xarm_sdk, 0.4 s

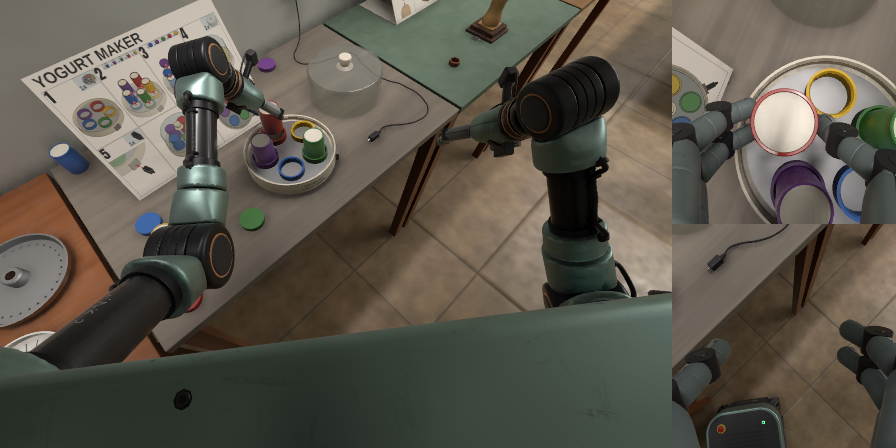R 491 -310 207, 54 -6 -84, -11 -99 0, 86, tips 0 -52 146, 12 51 147, -12 51 147. L 709 86 127, 45 -31 -84, -58 -82 0, 43, tips 0 32 145, 12 -28 146, -12 -29 146. Base. Camera 118 -9 638, 46 -6 -89, -12 -99 0
right.set_servo_cartesian([491.3, -309.9, 206.9, -179.9, -32.6, -6.2])
right.set_gripper_position(580)
right.move_thumb(0.0, -52.2, 145.6)
right.move_index(11.5, 50.8, 146.8)
right.move_middle(-11.5, 51.0, 146.8)
left.set_servo_cartesian([709.2, 85.9, 126.9, -179.8, -33.0, -35.4])
left.set_gripper_position(293)
left.move_thumb(0.0, 31.8, 145.1)
left.move_index(11.5, -28.1, 146.2)
left.move_middle(-11.5, -29.3, 146.4)
base.move(0.0, 0.0, 0.0)

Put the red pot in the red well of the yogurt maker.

right.set_servo_cartesian([491.3, -309.9, 206.9, -180.0, -32.6, -6.1])
right.set_gripper_position(582)
right.move_thumb(0.0, -52.6, 145.4)
right.move_index(11.5, 50.9, 146.7)
right.move_middle(-11.5, 51.3, 146.7)
left.set_servo_cartesian([710.6, 88.7, 108.5, -179.8, -33.1, -35.4])
left.set_gripper_position(190)
left.move_thumb(0.0, 16.7, 141.1)
left.move_index(11.5, -16.6, 143.3)
left.move_middle(-11.5, -16.3, 143.4)
base.move(0.0, -0.1, 0.0)
